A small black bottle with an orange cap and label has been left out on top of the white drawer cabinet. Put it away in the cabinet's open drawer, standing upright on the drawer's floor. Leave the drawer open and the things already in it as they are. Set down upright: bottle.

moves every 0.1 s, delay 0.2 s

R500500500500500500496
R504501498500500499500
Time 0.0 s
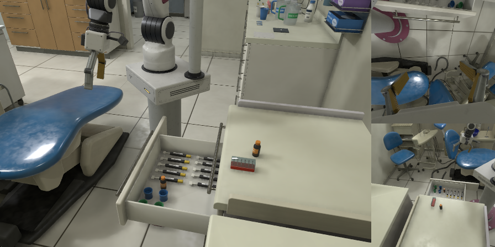C534 R422601468481596481503481402144

R511501495499500498486
R525503489498501495500
R540504483497502492479
R553505477497502489500
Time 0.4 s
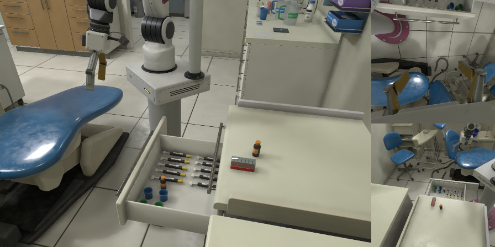C534 R424602467482596480502481402131

R560504474496502488488
R564504472496502487500
R566503472497503486489
R567503473497503485500
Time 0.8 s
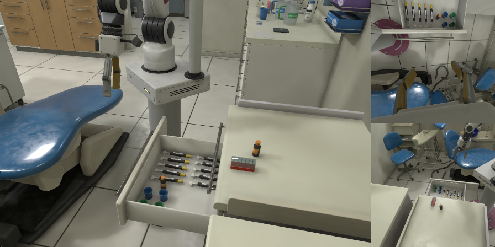C534 R441603459492597477497477403106

R567502473498503485489
R566502473498503485500
R567501473498503486488
R567501474499504485500
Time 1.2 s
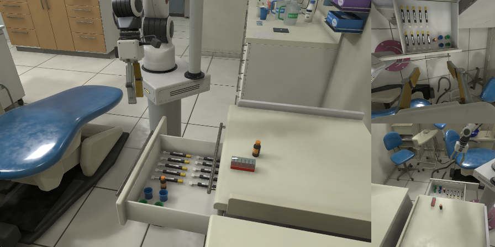C534 R463604449506596474490475404084

R567501475499504485493
R567502474500505485500
R567502475500505486500
R567502474501506486500
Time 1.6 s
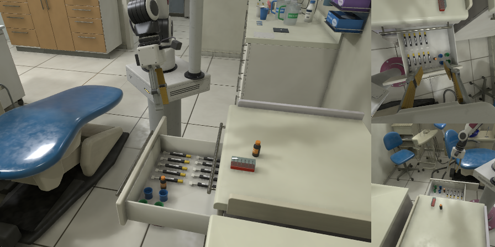C534 R485605440520594473481476405065

R567502475501506485500
R567504475502506485500
R567505476502507486500
R567507476502507486500
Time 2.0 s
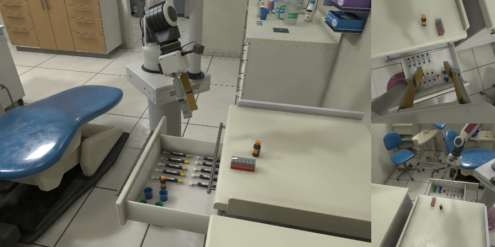C534 R507606431532591472471481406065

R567509477503507486500
R564512478504508486500
R561516479505508487500
R551517483504507490500
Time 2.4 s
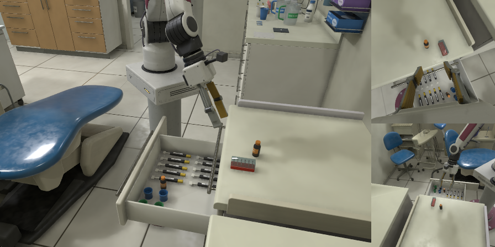C534 R530609423543586472461489409065

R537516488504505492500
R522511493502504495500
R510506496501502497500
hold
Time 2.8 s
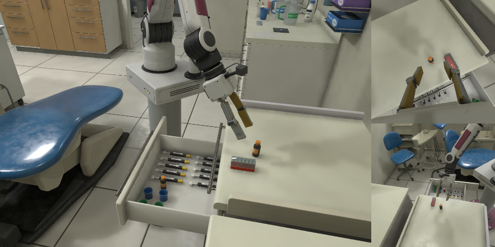C534 R546615417550582473453499411065

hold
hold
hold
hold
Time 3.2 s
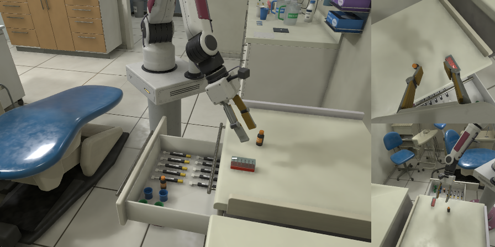C534 R548616417551582473452500412065

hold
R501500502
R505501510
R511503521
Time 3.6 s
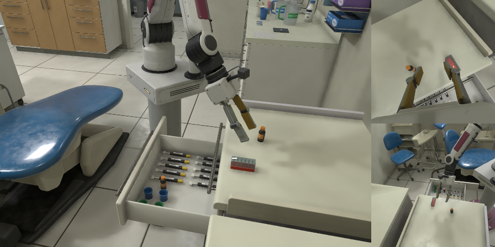C534 R548616417551582472452500412065

R519507535
R526511543
R530518542
R531524532
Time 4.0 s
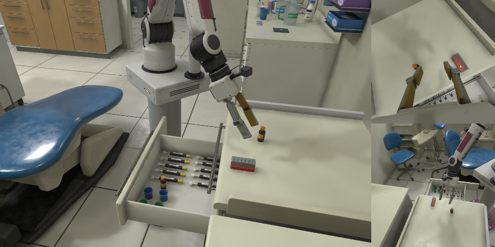C534 R552617424551581472452500412065

R527528517
R523527505
R516522498
R511515497
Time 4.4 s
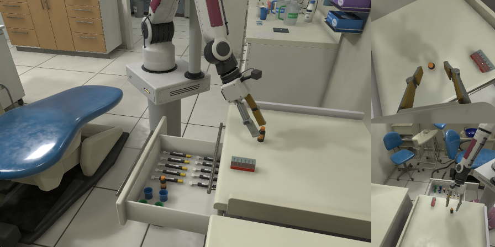C534 R562625434551582472452500412065

R505508498
hold
hold
R500500499500500499460
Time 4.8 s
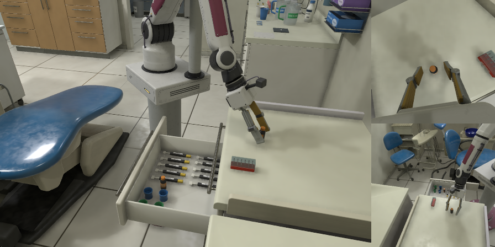C534 R566630434551582473452500412065

R500500500500500500460
R500500500500500500460
R500500500500500500460
R500500500500500500468
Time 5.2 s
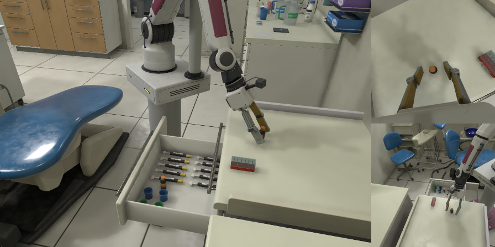C534 R566630433551582473452500412056

hold
hold
hold
hold
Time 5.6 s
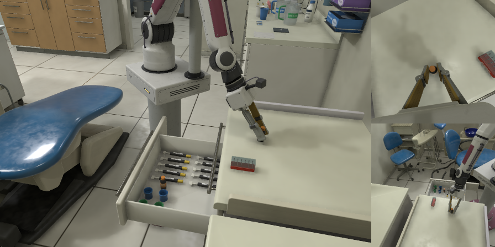C534 R566630433551582473452500412021

hold
hold
R500500500500500500490
hold
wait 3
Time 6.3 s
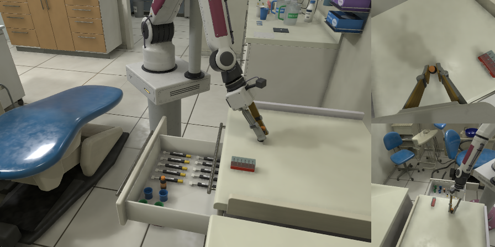C534 R566630433551582473452500412020

hold
R500494500
R499488499
R492476497
R483468493500501500500
R467466487500502500500
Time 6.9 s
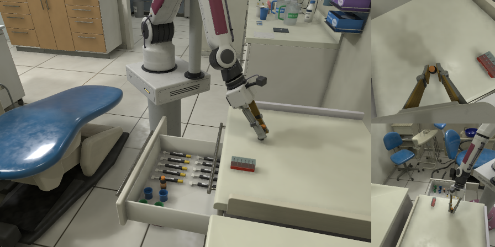C534 R565628433551582473452500412020

R454471481500502500500
R443481477500503500500
R438489475500503500500
R436495474500504500500
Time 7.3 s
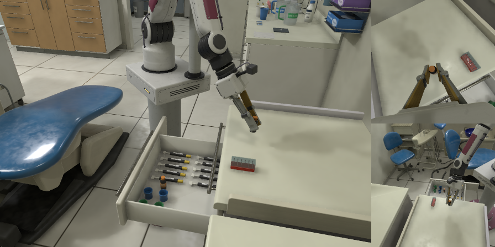C534 R554617429551581471451500413020

R436499473500504501500
R436501473500505501500
R436504473500505501500
R438511474500505500500
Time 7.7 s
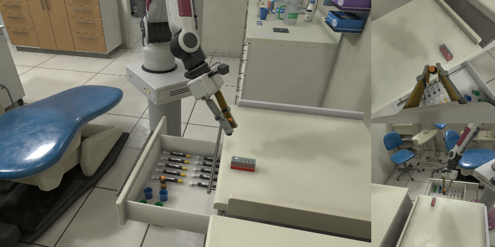C534 R532615420550581469447500415020

R442520474500505500500
R451535477500505500500
R461547480500504501500
R476559485500504501500
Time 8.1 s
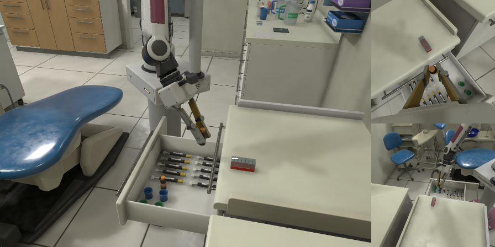C534 R511619412548581467443501418020

R488564490499504501500
R499568494
R504568497
R508567498500502500500
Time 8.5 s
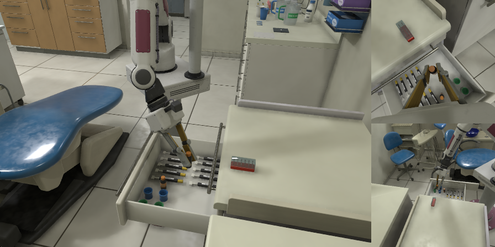C534 R503639407546581465439501421020

R509564498
R508557498
R507548498
R505534499499500501500
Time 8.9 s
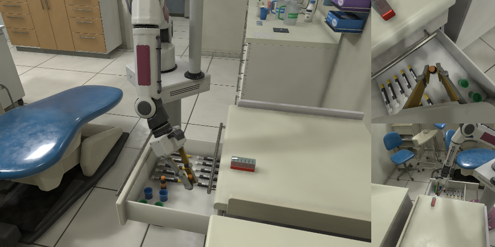C534 R505661406546581465438501422020

R503522500
R501511500
hold
hold
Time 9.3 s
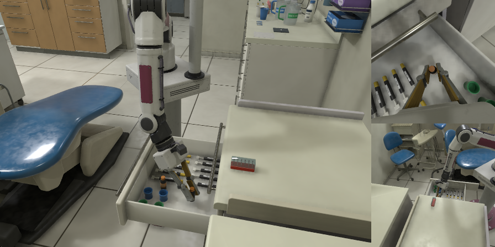C534 R507673406545582464438500422020

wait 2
R501502500
R500504500
R500506500
R500506500
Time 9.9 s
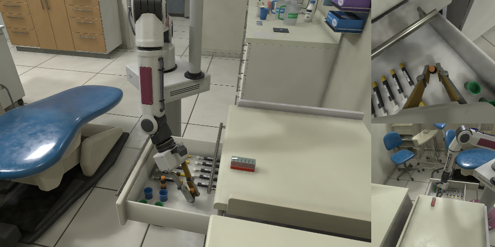C534 R507674406545582464438500422020

R500506500
R500505500
R500505500
R500504500
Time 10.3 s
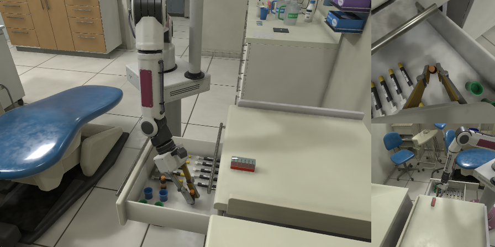C534 R507676406545582464438500422020

R500500500
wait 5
R500500500500500500534
hold
hold
hold
hold
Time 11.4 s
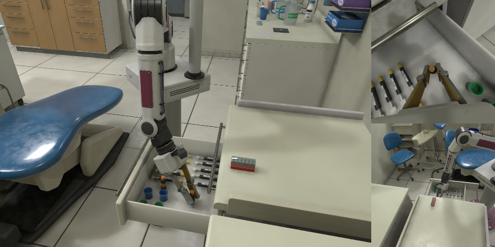C534 R507676406545582464438500422020

hold
hold
R500495501
R499487502
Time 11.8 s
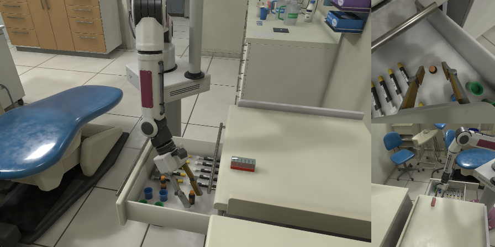C534 R507676406545582464438500422055

R497473503
R494459504
R492448505
R491442507
